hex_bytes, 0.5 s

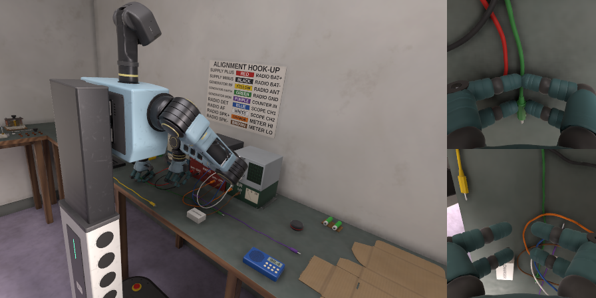R -159 545 999, 0 100 -1, 55 0 83, 20, tips 19 -18 109, 19 18 109, -19 18 109, -19 -18 109. L -372 633 1165, 1 100 1, -68 1 -74, 0, tips 19 6 107, 19 -6 107, -19 -11 107, -19 11 107. Base. Camera 1403, 3 32 95, 100 -10 0

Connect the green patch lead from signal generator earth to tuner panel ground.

804802801800800800D348008008008008008008008008008008008007F57FE69C800800800FF8800800800800800800800800800800800800800800800
